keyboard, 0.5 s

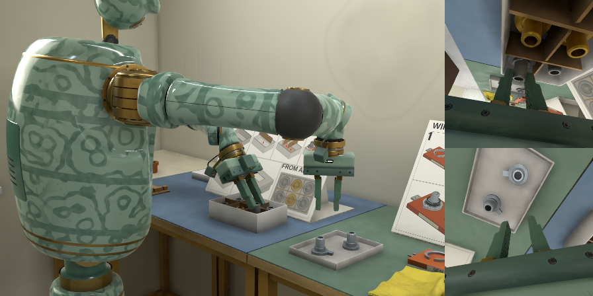R 238 375 1248, 0 100 0, -99 0 17, 29. L 82 404 1365, 41 80 -44, 72 0 69, 21. Base. Camera 471, 0 19 98, 100 0 0

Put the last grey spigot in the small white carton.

L> f12 x9
